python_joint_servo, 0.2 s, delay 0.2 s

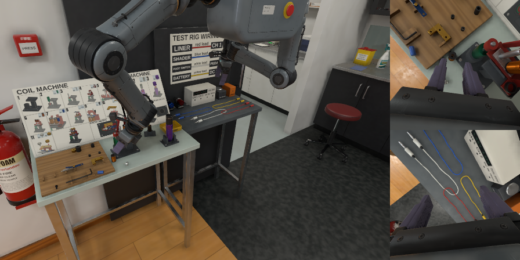R joints -10 5 -11 120 31 -99 95, 391 -218 1098, 19 8 -98, 91 -40 14, 94. L joints -39 61 -35 109 32 -48 -97, 207 456 956, 42 37 -83, 66 -75 0, 34. Torso joints 711. Base. Camera -601 650 1523, 70 -50 -51, -56 -83 5
right.servo_j([-0.177, 0.082, -0.195, 2.095, 0.544, -1.727, 1.656])
right.gripper.move(0.094)
left.servo_j([-0.673, 1.061, -0.618, 1.905, 0.564, -0.833, -1.687])
left.gripper.move(0.034)
torso.move(0.711)
base.move(0.000, 0.000, 0.000)

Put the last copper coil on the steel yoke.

left.servo_j([-0.629, 0.973, -0.625, 1.822, 0.585, -0.840, -1.696])
